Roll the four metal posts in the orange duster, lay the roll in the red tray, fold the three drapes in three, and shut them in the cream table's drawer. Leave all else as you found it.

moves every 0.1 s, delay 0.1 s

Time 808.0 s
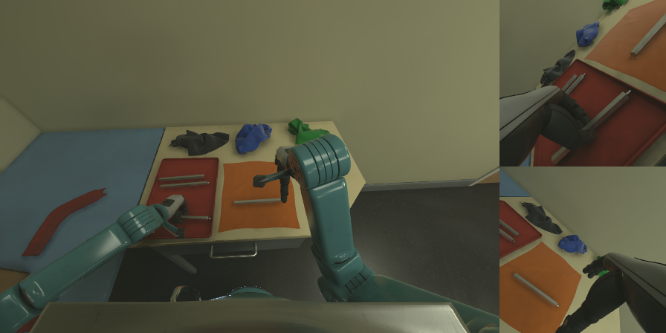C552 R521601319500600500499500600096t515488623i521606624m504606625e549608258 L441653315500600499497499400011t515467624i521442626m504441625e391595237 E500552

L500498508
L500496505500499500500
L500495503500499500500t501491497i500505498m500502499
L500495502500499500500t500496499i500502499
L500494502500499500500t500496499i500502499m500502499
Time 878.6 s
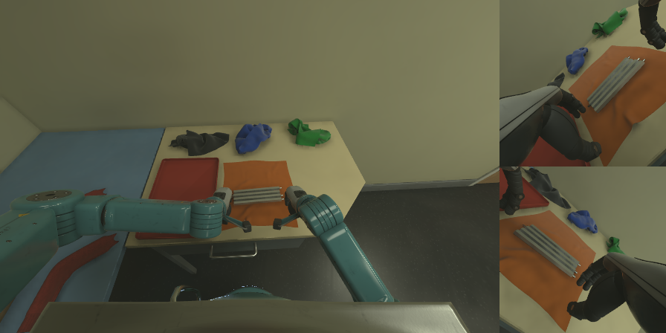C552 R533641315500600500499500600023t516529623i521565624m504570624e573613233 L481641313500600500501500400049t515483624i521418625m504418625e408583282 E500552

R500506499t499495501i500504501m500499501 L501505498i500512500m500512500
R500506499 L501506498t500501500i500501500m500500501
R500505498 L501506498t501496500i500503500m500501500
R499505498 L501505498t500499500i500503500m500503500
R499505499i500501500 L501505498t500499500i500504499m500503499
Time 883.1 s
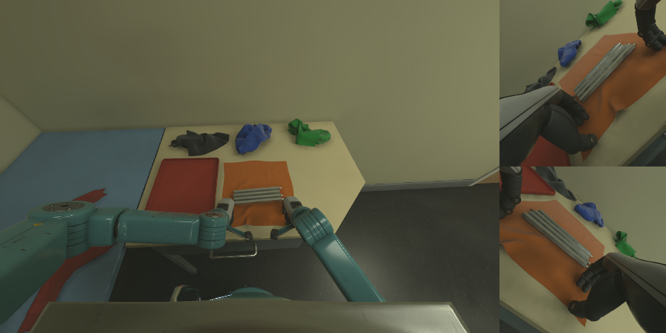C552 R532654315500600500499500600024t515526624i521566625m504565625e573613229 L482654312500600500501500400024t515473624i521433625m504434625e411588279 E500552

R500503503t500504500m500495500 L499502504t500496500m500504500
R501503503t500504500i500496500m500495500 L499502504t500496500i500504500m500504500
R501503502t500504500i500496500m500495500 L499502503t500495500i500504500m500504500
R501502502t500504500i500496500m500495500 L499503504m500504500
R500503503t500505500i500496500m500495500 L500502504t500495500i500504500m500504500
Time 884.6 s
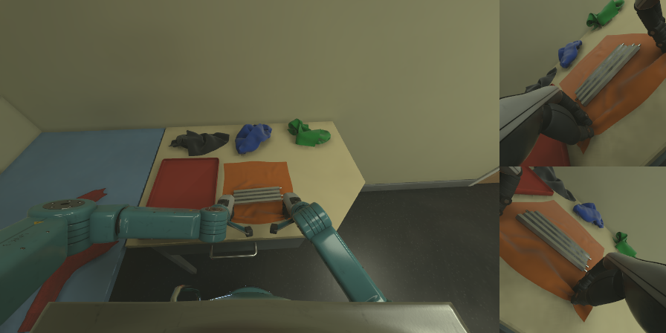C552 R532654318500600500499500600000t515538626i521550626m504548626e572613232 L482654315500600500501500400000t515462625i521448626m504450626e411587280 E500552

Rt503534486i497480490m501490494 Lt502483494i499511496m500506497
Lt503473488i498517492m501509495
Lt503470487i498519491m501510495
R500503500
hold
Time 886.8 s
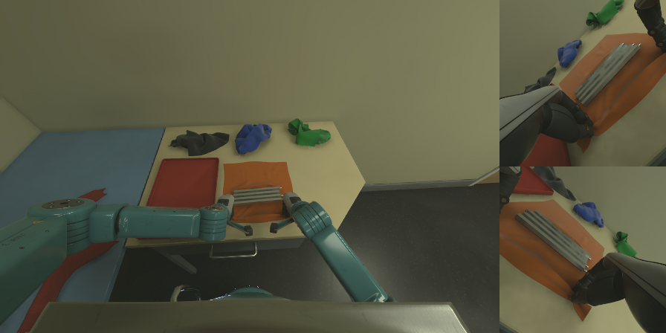C552 R532653318500600499499501600000t516540626i522550626m506548626e575613235 L482653315500600498501498400000t515460625i521449626m503452626e411586281 E500552

R500490503498500500500 L500490502498500501500
R500490504498500500500 L499490503498500501500
R501490504497500500500 L500491504497500500500
R500491506497500500500 L500492505497500500500
R500492508497500500500 L500493506497500500500
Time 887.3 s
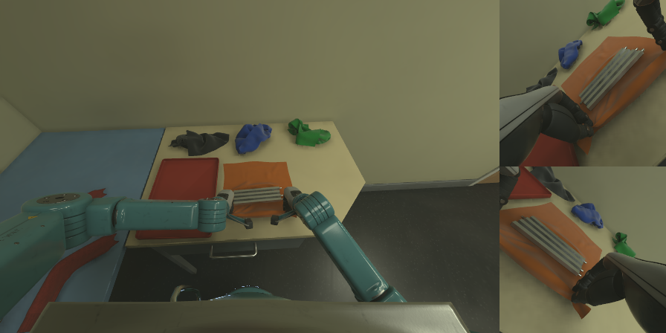C552 R532647320500600494499506600000t516540626i522550626m506548626e574612240 L482648317500600494501494400000t515460625i521449626m503452626e411584283 E500552

R500493509496500500500 L500495507496500500500
R500493509496500500500 L500495508496500500500
R500493509496500500500e499497518 L500495509496500500500
R500494509496500499500e502495520 L500495509496500500500
R500494509496500500500e504494520 L500495508496500500500
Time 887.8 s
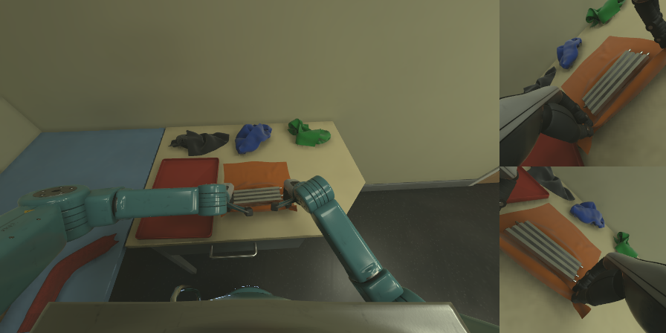C552 R532643325501599487499513599000t516540626i522550626m506548626e573611249 L481645321500599486501486401000t515460625i521449626m503452626e411581285 E500552

R500494509496500500500e503495518 L500495507497500500500
R500495507e501496513 L501496505498500500500
R500497504498500500500 L500498503498500500500
L500499501
R500499501
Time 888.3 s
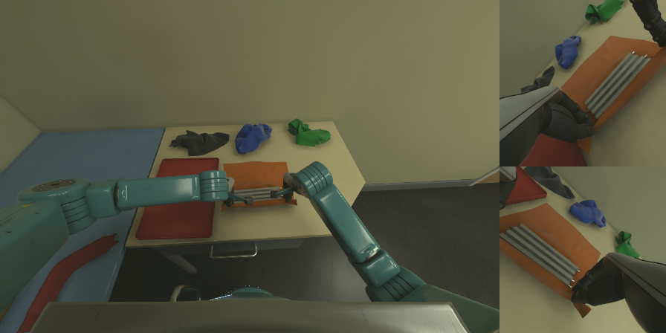C552 R532641327501598482499518598000t516540626i522550626m506548626e573609255 L481643323500598482501482402000t515460625i521449626m503452626e412580287 E500552

hold
hold
hold
hold
hold
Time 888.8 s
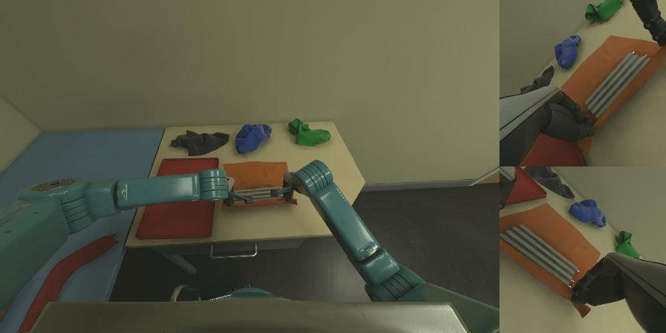C552 R532641327501598482499518598000t516540626i522550626m506548626e573609255 L482643323500598482501482402000t515460625i521449626m503452626e412580287 E500552

hold
hold
hold
hold
hold
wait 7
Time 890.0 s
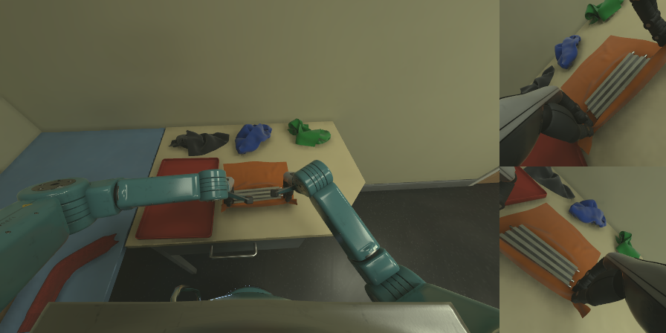C552 R532641327501598482499518598000t516540626i522550626m506548626e573609255 L482643323500598482501482402000t515460625i521449626m503452626e412580287 E500552

hold
hold
hold
hold
hold
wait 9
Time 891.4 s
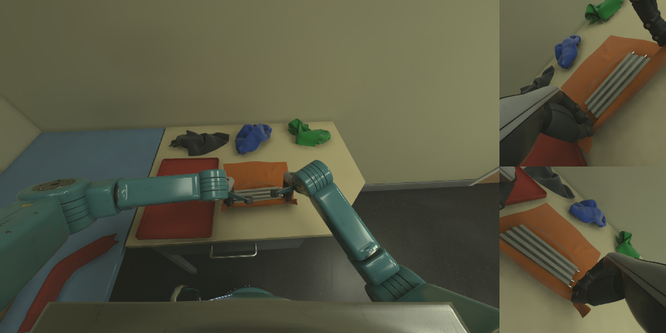C552 R532641327501598482499518598000t516540626i522550626m506548626e573609255 L482643323500598482501482402000t515460625i521449626m503452626e412580287 E500552

hold
hold
hold
hold
hold
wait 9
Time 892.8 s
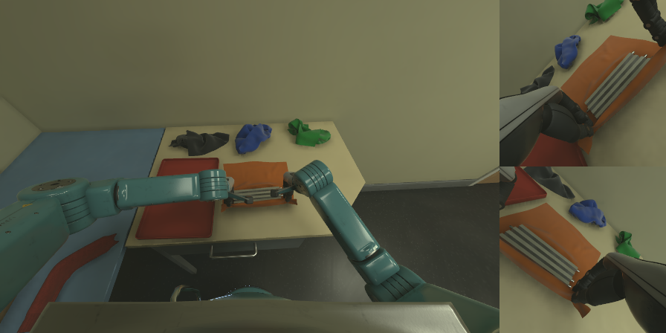C552 R532641327501598482499518598000t516540626i522550626m506548626e573609255 L482643323500598482501482402000t515460625i521449626m503452626e412580287 E500552

hold
R500500501 L500500502
R500501503499500500500 L500500503499500500500
R500501506497500500500 L500500506497500500500
R500501509496500500500e502495514 L500500508496500499500
R500501511496500500500e504493517 L500500510496500499500
R501501511496500500500e503492517 L500500510496500500500
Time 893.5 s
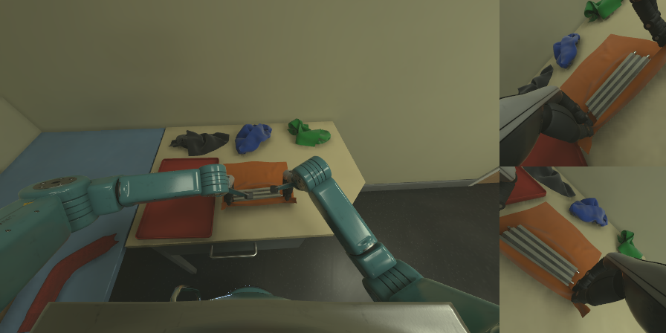C552 R532641331501597478499522597000t516540626i522550626m506548626e573607260 L482643326500597477501477403000t515460625i521449626m503452626e413578288 E500552

R500501511495500500500 L500500510496500500500
R500501511495500500500 L500500510496500500500
R500502511496500500500 L500501510496500500500
R500502511496500500500e500492515 L500501510496500500500
R500504510496500500500e503491516 L500502509496500500500
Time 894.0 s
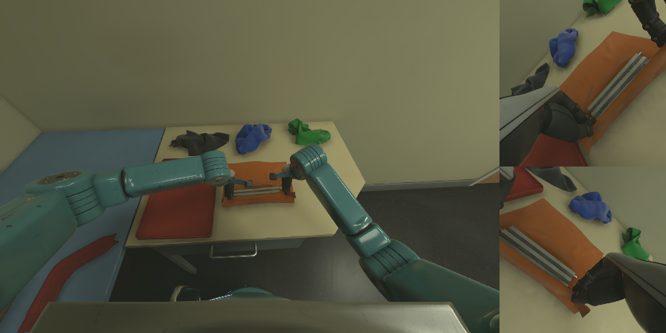C552 R532642336501595469499531595000t516540626i522550626m506548626e572604268 L481644331500595470501470405000t515460625i521449626m503452626e416577290 E500552

R500505510496500501500e502491514 L501504508495500500500
R500506509496500501500e500492513 L500505507495500500500
R500506509496500500500e499491513 L500505508496500499500
R500507509496500500500e498491513 L500505508496500499500
R500507509496500500500e497491513 L500505508496500500500
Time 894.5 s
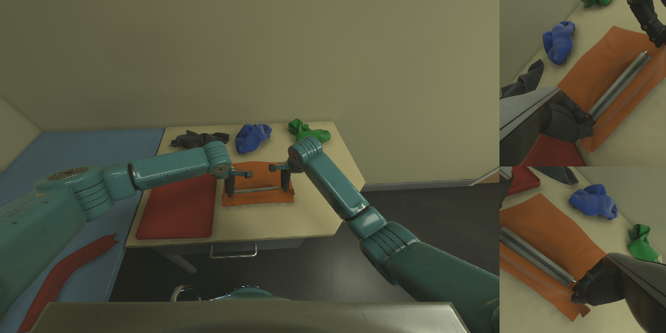C552 R532645341500592462499538592000t516540626i522550626m506548626e572599276 L482646335501592462501462408000t515460625i521449626m503452626e420577292 E500552

R501506508496500500500 L500504507497500500500
R501505507497500500500 L500504506497500500500
R500504506498500500500 L500503505
R499503504498500500500 L500502503498500500500
hold
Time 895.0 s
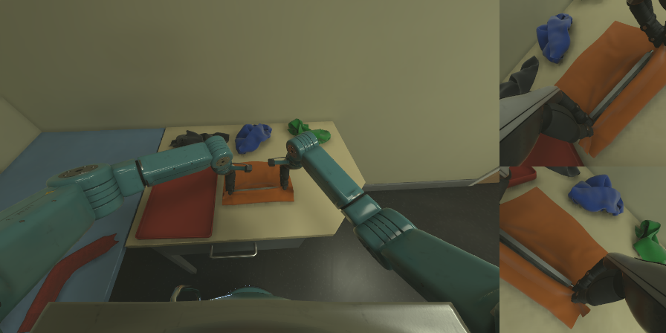C552 R532648344501590457499543590000t516540626i522550626m506548626e569596280 L482648338501590457500457410000t515460625i521449626m503452626e424577293 E500552

hold
L500500500
R501500500
hold
hold
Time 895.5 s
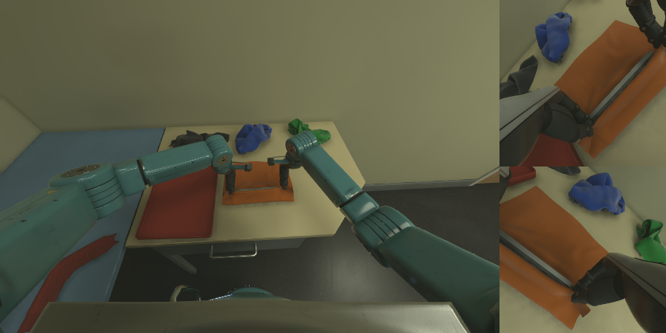C552 R532648344501590456499544590000t516540626i522550626m506548626e569596280 L482648338501590456501456410000t515460625i521449626m503452626e424577293 E500552

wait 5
Rt502524490i498486494m499496496 Lt503479491i499512495m501504497
Rt500503497i499503499m498511500 Lt501498497i500496499m501490499
Rt499485499i499517501m499518500 Lt500515499i500482500m500476502
Rt499480499i496522500m499522501 Lt500519500i499480501m501481500
Rt500479499i498521499m500515499 Lt500520501i499481500m500484500
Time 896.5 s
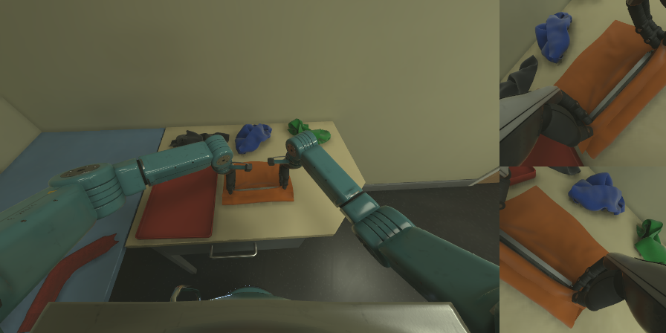C552 R532648344501590456499544590017t515531625i522563626m504563626e569596280 L481648338501590456501456410019t515469624i522436626m504433627e424577293 E500552

Rt500490499i499510499m500509499 Lt500510501i499491500m500494499
Rt500497500i499502500 Lt500503500i500498499m500497500
Ri500499500
hold
Rt500501500
R500499501 L500499500
R500498501 L500498501
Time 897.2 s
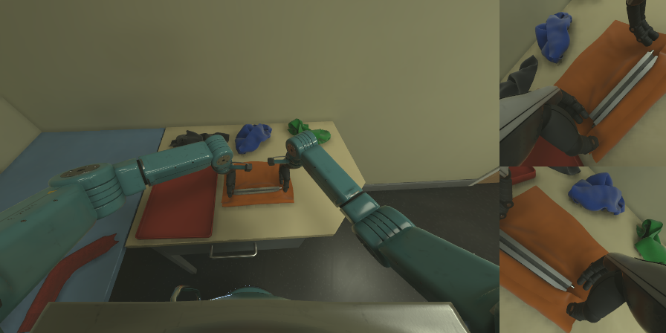C552 R532648344501590456499544590036t515521624i521572625m504572625e569595280 L481648338501590456501456410035t515479624i521429625m504428626e424577293 E500552

R500498501 L500498501
R500498501 L500498501
R500498501 L500498501
R500497501 L500497501
R500496501501500500500 L500496501501500501500
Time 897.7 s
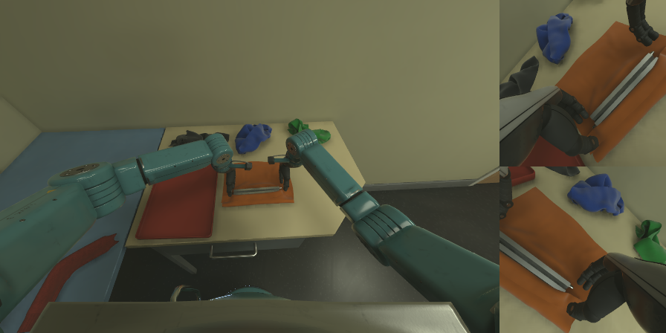C552 R532647345501590456499544590035t515522624i521572625m504572625e569595281 L481647338501590456501456410035t515479624i521429625m504428626e424576294 E500552

R500494501502500500500 L500494501502500501500
R500491501503500500500 L500491502503500500500e495493503
R500488502504500500500 L500488503504500500500
R500487503505500500500 L500487504505500500500
R500487503505500500500 L500487504505500500500
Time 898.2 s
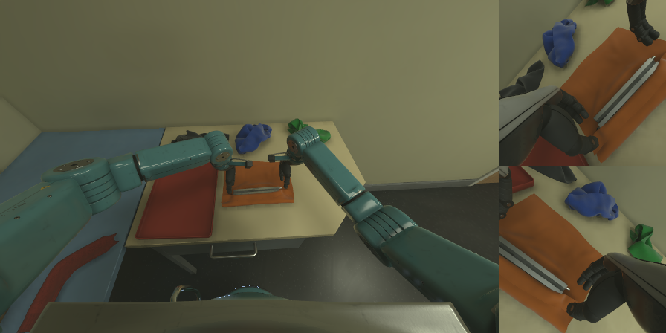C552 R532641346501593462499538593035t515522624i521572625m504572625e571595280 L481642340500593462501462407035t515479624i521429625m504428626e422573295 E500552

R500488502505500500500 L500487504504500500500
R500488502504501500500 L500488503504500500500
R500491502503500500500 L501491502503500500500
R500494502502500500500 L500494502502500500500
R500497501 L500497502
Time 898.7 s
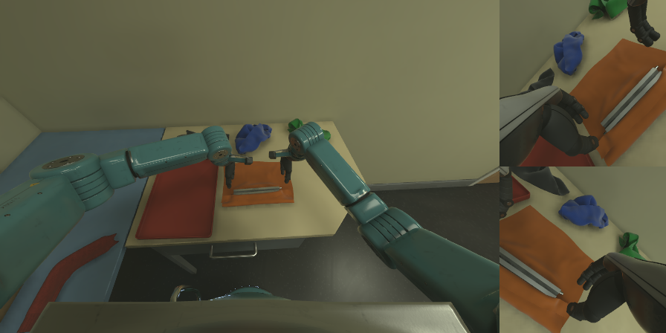C552 R532636347500595469499531595035t515522624i521572625m504572625e572596280 L482637342500595468501468405035t515479624i521429625m504428626e420571295 E500552

hold
L500500500
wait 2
R499501498 L501501498
R498502495500500501500 L502502495501499499500
R495504489500500503500 L505504490501498497500
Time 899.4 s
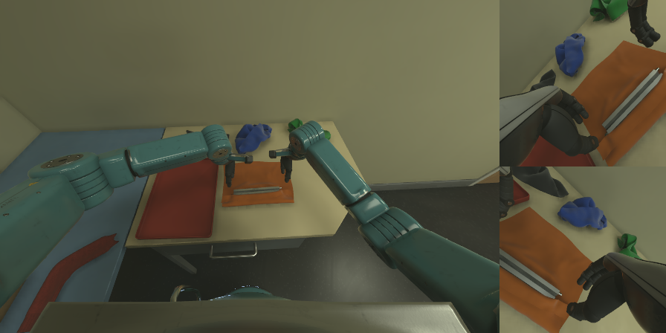C552 R532636347500595469499531595035t515522624i521572625m504572625e572596279 L482636341501595469501469405035t515479624i521429625m504428626e419572295 E500552

R493505485500500504500 L507505486500497496500
R491506482500500505500 L508505484500497495500
R491507481500500505500 L508506482500497495500
R491508480500500505500 L509507482500497495500
R491508480500500505500 L509507482500497495500
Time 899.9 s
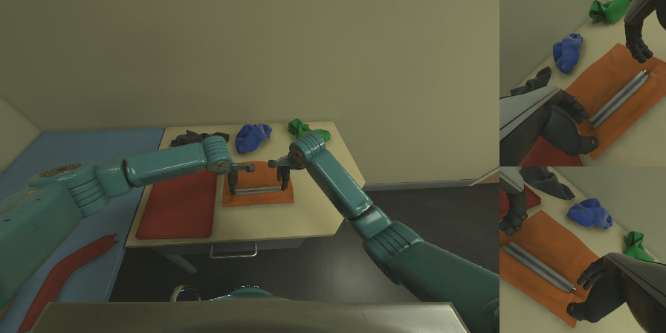C552 R527640337492595469496531595035t515522624i521572625m504572625e574601271 L487639333511595470504469405035t515479624i521429625m504428626e417576291 E500552

R491507481500500505500 L508507483500497495500
R492507482499500505500 L507507484500497495500
R494507486499499504500 L506507488500498497500
R496507491 L504507492500498498500e500503498
R498508496500500501500 L502507496
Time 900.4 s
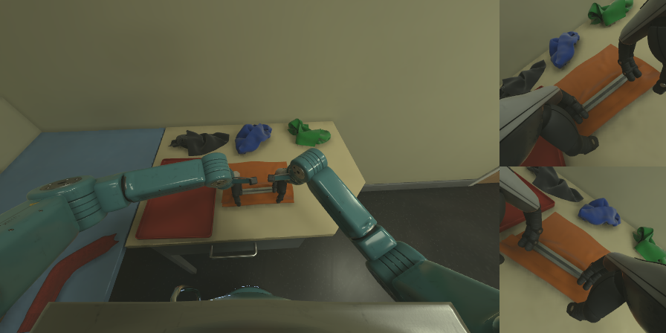C552 R523643329485594469494531595035t515522624i521572625m504572625e576605264 L490643326518594471506469405035t515479624i521429625m504428626e415580288 E500552

R499508499 L501507499
R499507500 L500507499
R500506499 L500507499
R500505499 L500505500
R500503500 L500503500
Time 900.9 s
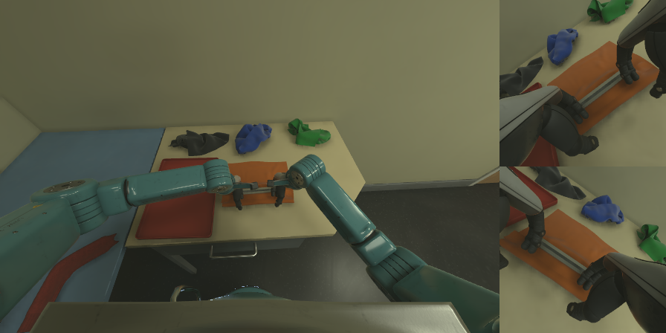C552 R523647328485594469494531595035t515522624i521572625m504572625e575606262 L491646325519594471507469405035t515479624i521429625m504428626e416582287 E500552

hold
L500501500
R500500500
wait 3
R500501501 L500500501
hold
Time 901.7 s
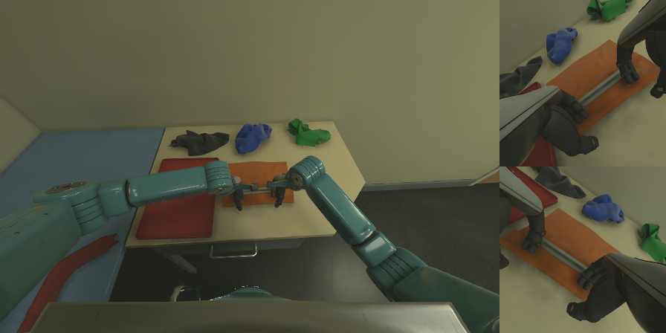C552 R523647329485594469494531595035t515522624i521572625m504572625e575606262 L491647325519594471507469405035t515479624i521429625m504428626e416582287 E500552

R500501502 L500501502
R500501504 L500501504500501500500
R500501505 L500500506
R499500506 L500500507
R499500507 L500500506
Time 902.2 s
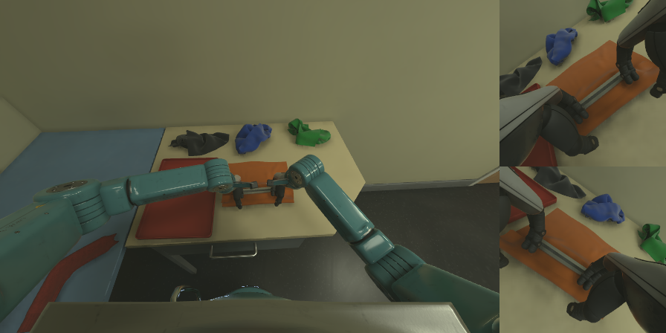C552 R523648331485594469494531595035t515522624i521572625m504572625e574605264 L491647327519594471506469405035t515479624i521429625m504428626e417581288 E500552

R500500507 L499500506
R500500507 L499500507
R500500507 L500500507
R500500506 L500500507
R500500506 L499500507
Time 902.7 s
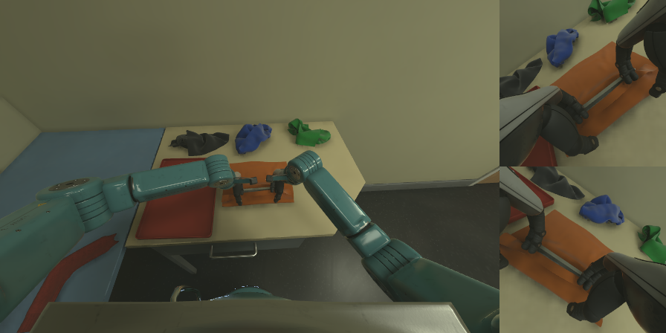C552 R523648334485594468494531595035t515522624i521572625m504572625e573604267 L490647331519594471506469405035t515479624i521429625m504428626e418581288 E500552

R500500507 L499500506
R499500507 L500500506
R499500506 L500500507
R500500506 L500500507
R500500507 L500500507
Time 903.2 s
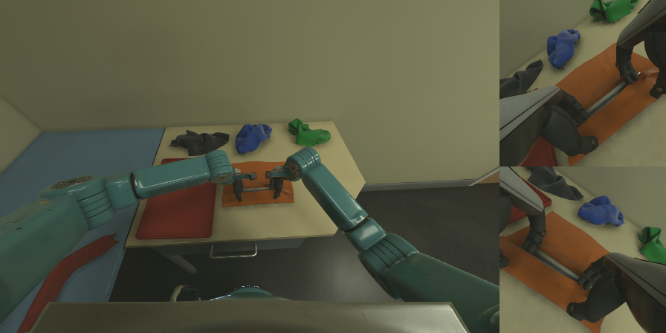C552 R522648338485594468494531595035t515522624i521572625m504572625e572603269 L490647334519594471506469405035t515479624i521429625m504428626e419580289 E500552

R500500507e501495508 L500500506
R500500507e504494509 L499500507
R500501507e504494509 L499500507
R499500507e502494508 L499500507
R499500506e500495507 L500500506
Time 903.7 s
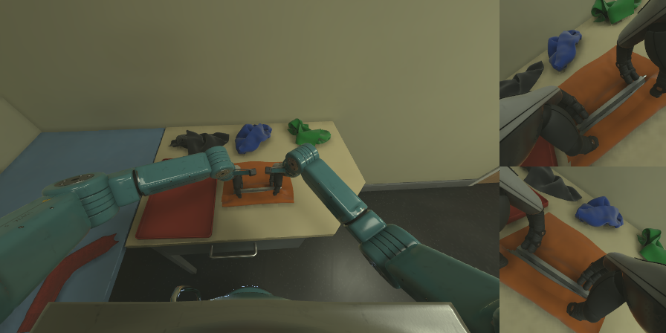C552 R522648341485594468494531595035t515522624i521572625m504572625e573600273 L490647338519594471506469405035t515479624i521429625m504428626e421580290 E500552

R500499506 L500499506
R500496506 L500496506
R500492506 L500492506
R500489506 L500490506
R500489505 L500489505
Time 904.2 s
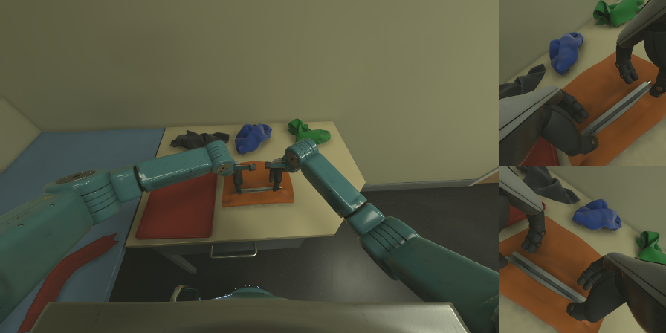C552 R522645345485594469494531595035t515522624i521572625m504572625e572598276 L490645341519594471506469405035t515479624i521429625m504428626e422578292 E500552

R500490504 L500490505
R500492503 L499492504
R500495502
hold
hold
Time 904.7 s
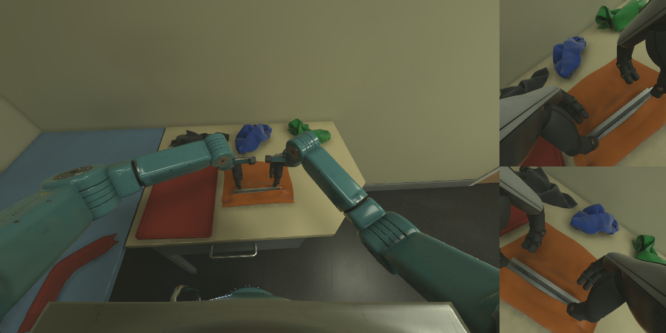C552 R522642346485594469494531595035t515522624i521572625m504572625e572597278 L490641343519594471506469405035t515479624i521429625m504428626e422577292 E500552

R500501497 L501500497
R500501493 L501501492
R501502486 L501502486e493500498
R501503481 L501502481
R501503478 L501502479500500499500
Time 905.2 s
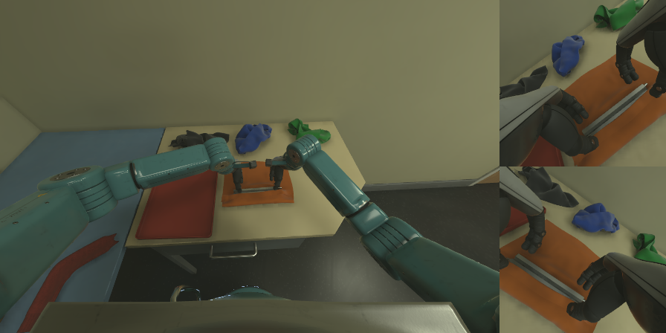C552 R522642340485594469494531595035t515522624i521572625m504572625e574600274 L490642336519594471506470405035t515479624i521429625m504428626e419577291 E500552

R501503478 L501504478
R501503480 L501504479
R501504482499501499500 L501504481
R500506487 L500505487
R500507493 L500507493
